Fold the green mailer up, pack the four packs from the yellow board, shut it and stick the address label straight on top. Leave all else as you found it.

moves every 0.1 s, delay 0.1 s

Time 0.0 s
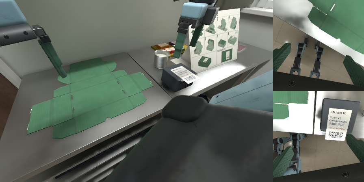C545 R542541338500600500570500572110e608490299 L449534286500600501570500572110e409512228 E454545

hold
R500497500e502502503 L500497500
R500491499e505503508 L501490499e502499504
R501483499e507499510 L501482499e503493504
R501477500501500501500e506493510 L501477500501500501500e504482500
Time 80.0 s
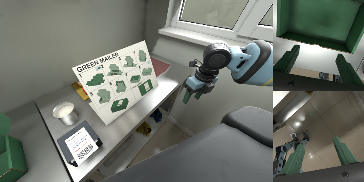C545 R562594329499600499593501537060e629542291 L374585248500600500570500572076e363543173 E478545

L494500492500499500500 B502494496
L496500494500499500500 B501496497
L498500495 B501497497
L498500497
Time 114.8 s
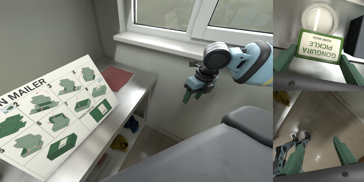C545 R562594329499600499593501537060e630542291 L363591235515595527585501447087e380546144 E478545

L490498446496500501500e529505471
L480498448495501502500e524502478
L473497451495500503500e519499484
L469497452495500503500e514498489
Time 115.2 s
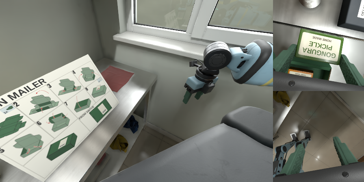C545 R563594328499600499593501537060e630542291 L359590214514596523585500447087e389548135 E478545

L467497453495500503500e510497492
L466497453495500503500e507496494
L466496453494500504500e505495496
L467496453494500504500e503495498
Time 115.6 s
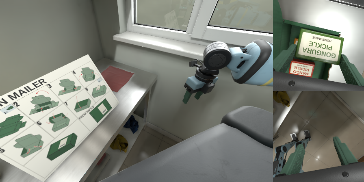C545 R562594329499600500593501537060e630542291 L344589191509598515585500447087e395547130 E478545

L469497456495500503500e502496499
L480498473
hold
hold
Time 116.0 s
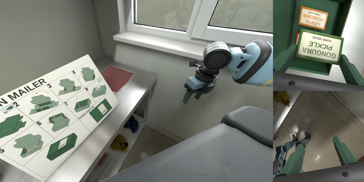C545 R563594329499600499593501537060e630542291 L334588176506599510585500447087e395545130 E478545

hold
L502506510506500496500
L504513520513500492500
L504516524516500491500
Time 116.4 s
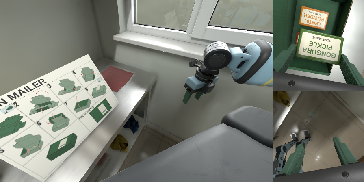C545 R562594329499600499593501537060e630542291 L334590179510598515585500447087e394547131 E478545

L505516524515500491500
L505517522514500491500
L504521518512500493500
L502530510508500496500
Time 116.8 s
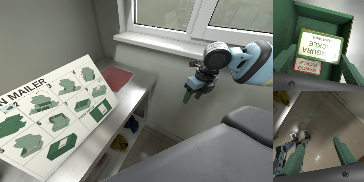C545 R563594328499600499593501537060e630542291 L336597188521592534585500447087e392551133 E478545

L501537503e500514502
L500531500
L500520500
L501510500
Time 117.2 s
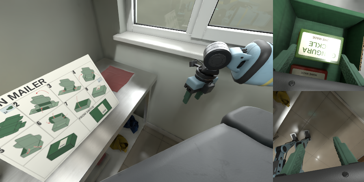C545 R563594328499600499593501537060e630542291 L337610191525588540585501447087e392556134 E478545

hold
hold
L500500500500500500514
L500500500500500500510
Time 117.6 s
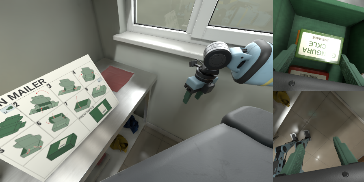C545 R563594328499600499593501537060e630542291 L337613191524588540585501447087e392557134 E478545

hold
hold
L500497500
L500478500
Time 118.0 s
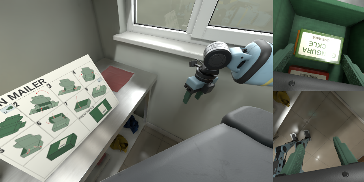C545 R563594328499600499593501537060e630542291 L337613191524588540585501447097e392557134 E478545

L501459501500500500479
L509458510499500500500
L518467520497500501500
L526480530496500502500e502497498
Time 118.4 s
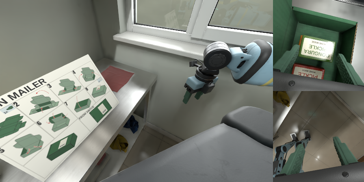C545 R563594328499600499593501537060e630542291 L338599192524589540585501447076e393553133 E478545

L531491536496500503500e501500499
L533495538496500503500e497497502
L533496539495500502500e491495507
L531496541495500502500e486493510
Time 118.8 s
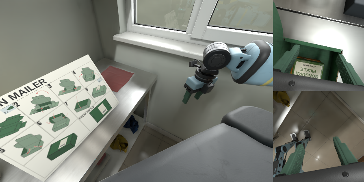C545 R562594329499600499593501537060e630542291 L351594207520592534585501447076e393552132 E478545

L527496542496500503500e480494517
L518496546497500502500e473494524
L509498549497500501500e467494533
L499497551e466493539
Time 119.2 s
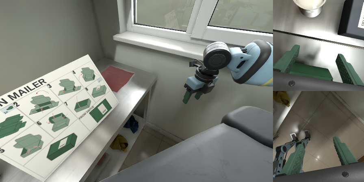C545 R562594329499600499593501537060e630542291 L363592228516595527585500447076e380548144 E478545

L491498551e468494543
L486499550
L483500550
L484500550
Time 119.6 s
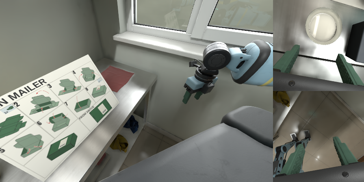C545 R562594329499600499593501537060e630542291 L359591251517595526585500447076e367545164 E478545

L487501551
L491502551
L493503551
L495504552501500501500
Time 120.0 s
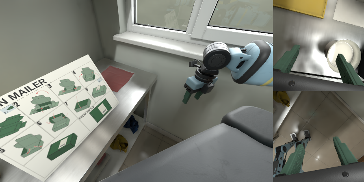C545 R562594329499600499593501537060e630542291 L355592270517595526585499447076e362544180 E478545

L498505552
L501505553504499499500e499498545
L502505554508498497500e501500541
L503505554510497495500e503503537
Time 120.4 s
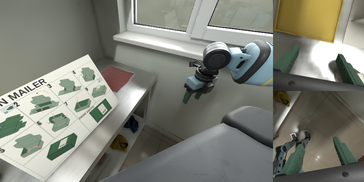C545 R562594329499600499593501537060e630542291 L354594293517594528585500447076e360543202 E478545

L505506553511497494500
L506505554511497495500
L506505554511497495500
L505505554512497494500
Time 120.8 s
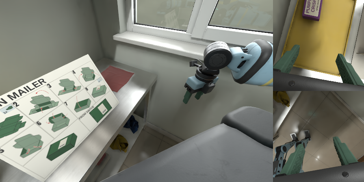C545 R563594328499600499593501537060e630542291 L357595316524588542587500451076e362545218 E478545

L504505550511497495500
L503503531507498497500
hold
L498499500
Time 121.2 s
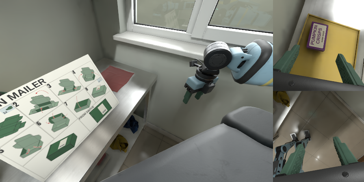C545 R563594328499600499593501537060e630542291 L359598336528579554589500454076e367551232 E478545

hold
hold
L504516508e505504509
L507532516e511512518
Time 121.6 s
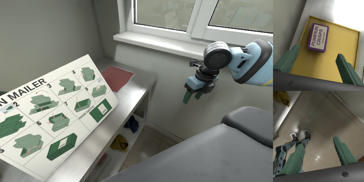C545 R563594328499600499593501537060e630542291 L359598337528579555589500454076e368551234 E478545

L509537519e514517523
L509534519e515517522
L508525517e515513521
L507521512
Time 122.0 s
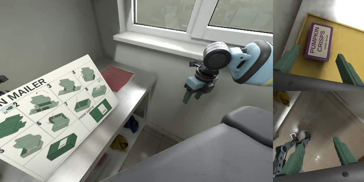C545 R563594328499600499593501537060e630542291 L363611344528579555589500454076e373557242 E478545

L504510507
hold
hold
L499500500500500500472
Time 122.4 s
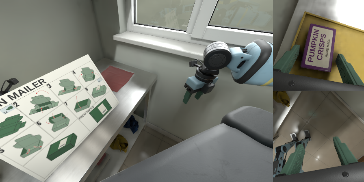C545 R563594328499600499593501537060e630542291 L365617347528579555589500454076e377560246 E478545

hold
hold
hold
hold
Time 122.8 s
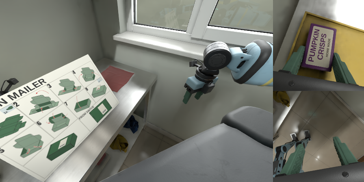C545 R563594328499600499593501537060e630542291 L364617347528579555589500454055e377560247 E478545

hold
L500496500500500500493
L499481498500500500504
L497464495
L493458487
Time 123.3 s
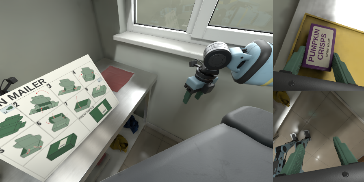C545 R563594328499600499593501537060e630542291 L364612347528579555589500454054e374556244 E478545

L491463481
L493478486
hold
hold
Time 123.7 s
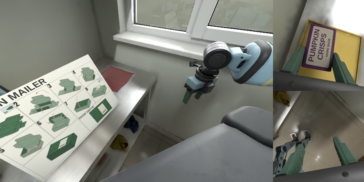C545 R563594329499600500593501537060e630542291 L361599341528579555589501454054e370552238 E478545

hold
hold
hold
hold
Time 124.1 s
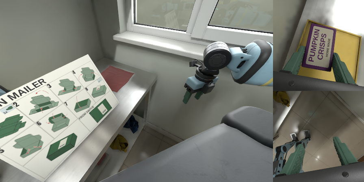C545 R563594328499600499593501537060e630542291 L361599341528579555589500454054e370552238 E478545

L496497477496500502500e489489479
L493494453492500505500
L490492442490500505500
L491493442490500504500
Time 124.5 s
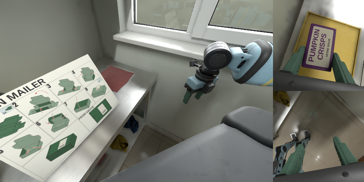C545 R563594328499600499593501537060e630542290 L360598331525583550589501454054e366548229 E478545

L492493443490500505500
L492493443489501505500
L493493443489501505500e495490462
L494494443490499504500
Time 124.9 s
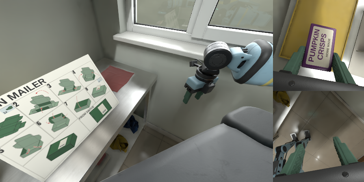C545 R563594328499600499593501537060e630542291 L355594304518592536589501454054e360543206 E478545

L496494449493493503500
L498495454496487501500
L500495458498484500500
L501496459499482500500
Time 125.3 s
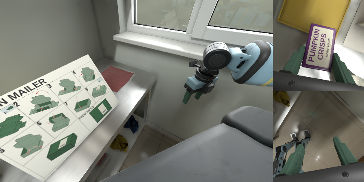C545 R563594329499600499593501537060e630542291 L354593285511595530593501463054e360543192 E478545

L503497460500481500500
L505497460500481500500
L507498458500482500500
L510499455500482499500
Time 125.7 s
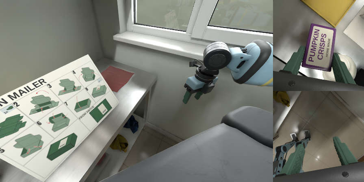C545 R563594329499600499593501537060e630542291 L355591267502595531600501491054e364544174 E478545

L513499453500481499500e521509455
L516500451499481500500e525512456
L516501451499482500500
L514501450499482499500
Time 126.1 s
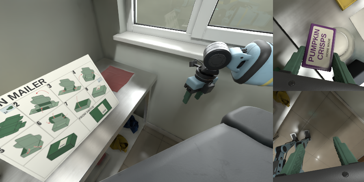C545 R563594329499600499593501537060e630542291 L361591244492595531597501523054e376549149 E478545

L508500450499482499500
L502499450499482499500e538507464
L493498449497482497500e534507472
L485498449495482496500e529503478
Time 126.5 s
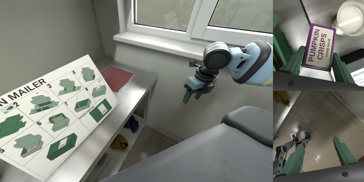C545 R563594328499600499593501537060e630542291 L364591222486595526588500548054e392551133 E478545

L478497450495483495500e523498484
L474497450495483495500e518497488
L473496451495483496500e514496491
L473497451494484496500e511494493
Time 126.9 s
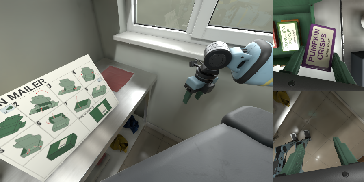C545 R562594329499600499593501537060e630542291 L355590203487598517574498567054e400551127 E478545

L473497451494484496500e507493496
L475496455495485496500e504493497
L484497472497490498500
hold
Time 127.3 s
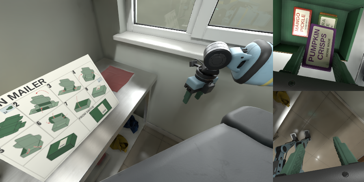C545 R563594329499600499593501537060e630542291 L344588182491599507556499583054e403548125 E478545

hold
L500500501
hold
L500500502 B500501501
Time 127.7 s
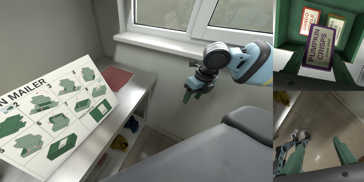C545 R562594329499600499593501537060e630542291 L342588180491599506553500585054e403548125 E478545

L501500504 B499502502
L502500507500501500500 B498503503
L502500509 B497504504
L503500511500501500500 B496506505
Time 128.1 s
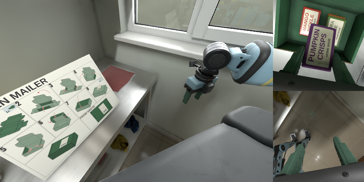C545 R562594329499600499593501537060e630542291 L343588182491599506554500584054e402547125 E478545

L503500513500501500500 B496507506
L504501515500502500500 B495508507
L505500518500502500500 B495509508
L506500520500502500500e490502506 B494510509
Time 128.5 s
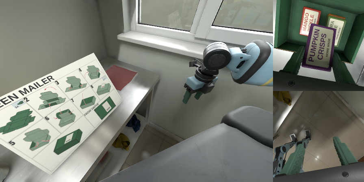C545 R562594329499600499593501537060e630542291 L344588187491599506555500584054e400547127 E478545

L505500522501502500500e488503508 B493511510
L506500523501502500500e488501509 B493512511
L507500523500502500500 B493512511
L508500525500503500500 B492513512
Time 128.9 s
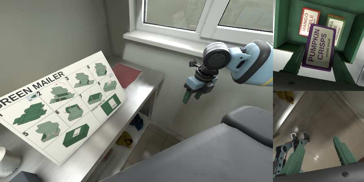C545 R563594328499600499593501537060e629542291 L347588198491599506558500582054e394547130 E478545

L509499526500503500500 B492513512
L509500526500502500500 B492514513
L509500527500502500500 B491514513
L509500528501503499500 B491514513
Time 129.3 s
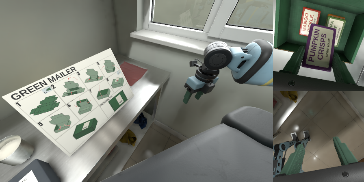C545 R563594328499600499593501537060e629542291 L351588209491599506561501579054e387545135 E478545

L510500527501503499500e483501517 B491514513
L510500526500503500500e483502518 B491514513
L510500526 B492514512
L510500525500502500500 B492514512
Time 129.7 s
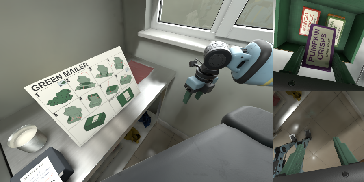C545 R562594329499600499593501537060e630542291 L355588219492599507564500577054e381546142 E478545

L510500525500503500500 B492513512
L510500524500503500500 B492512512
L510500522 B493512511
L509500520501502500500 B494511510
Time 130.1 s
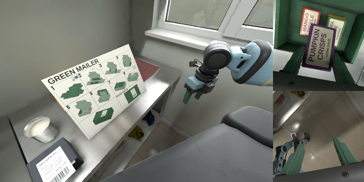C545 R563594329499600499593501537060e629542291 L360588231492599507567500574054e373544152 E478545

L508500519 B494510509
L508500517500502500500 B494509508
L507499514 B495508507
L506499512500501500500 B496507507
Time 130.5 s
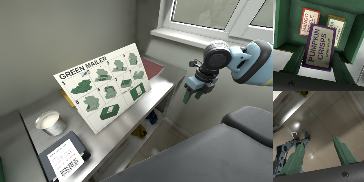C545 R563594328499600499593501537060e630542291 L364588239492599508569500572054e370544158 E478545

L505500511500501500500 B497506506
L504500509 B497505504
L503500506500501500500 B498503503
L502500504 B499502502
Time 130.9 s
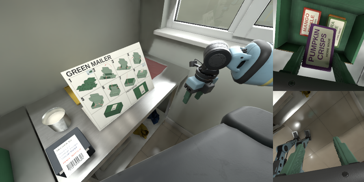C545 R563594328499600499593501537060e630542291 L366588243492599508570500572054e368544162 E478545

L502500502
L502500502 B499501500
L503500503 B499502501
L504499505 B499504503
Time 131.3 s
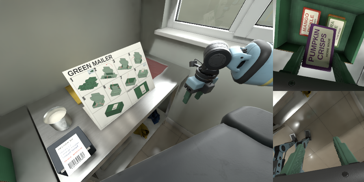C545 R563594328499600499593501537060e630542291 L366588244492599508570500571054e367544163 E478545

L504500507500501500500 B498505505
L505501510 B498506505
L507500511500501500500 B498507506
L509499513500502500500 B497509507
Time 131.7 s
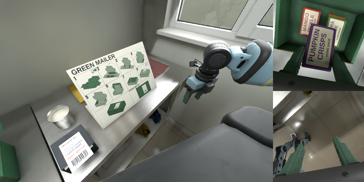C545 R563594329499600499593501537060e630542291 L369588248492599508571500571054e365543168 E478545

L510500515500502500500 B496510509
L511500516500502500500 B496511509
L512500517500502500500 B496512510
L514500519500502500500 B496513510
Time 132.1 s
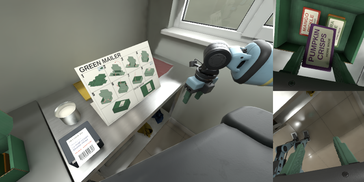C545 R563594329499600499593501537060e630542291 L373588254492599508573500569054e363543174 E478545

L515500520501502500500 B495514511
L515500521501503500500 B495515512
L516500521500503500500 B495515513
L516500522500502500500e496497527 B494515513
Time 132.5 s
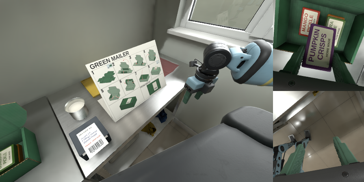C545 R562594329499600499593501537060e629542291 L380588263493599508575500566054e360544186 E478545

L517500522500502500500e498496529 B494515513
L518499521500503500500e499496529 B495516513
L518500521500503500500 B495516513
L517501522500503500500 B495516512
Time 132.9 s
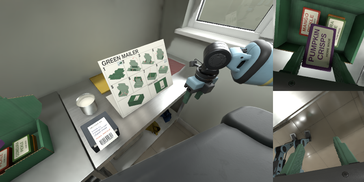C545 R562594329499600500593501537060e630542291 L387588272493599508577501563054e360542197 E478545

L518500521501503500500 B494515512
L518499520501502500500 B494515512
L518500519500502500500 B495514512
L517500518500502500500 B496513511
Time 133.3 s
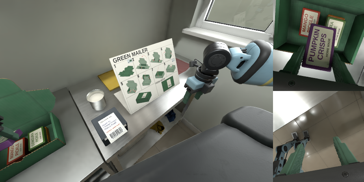C545 R562594329499600499593501537060e629542291 L395588282493599509580500560054e360542211 E478545

L515500517500502500500 B496513511
L515500516500502500500 B496512510
L514500514500502499500 B496511509
L513500512500502500500 B496510508
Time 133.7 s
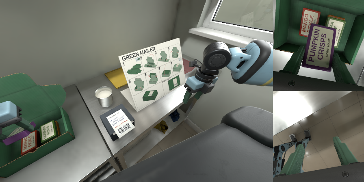C545 R563594329499600499593501537060e630542291 L402588289493599509582500557054e363542221 E478545

L511500511500502500500 B497509508
L509500510 B497508506
L508499508501501500500 B498506505
L506499506 B499505504
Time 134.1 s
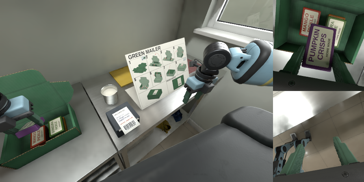C545 R563594329499600499593501537060e630542291 L406588293494599509583500556054e365542226 E478545

L504500504500501500500 B499503503
L503500503 B499502502
hold
L501499501 B500501501
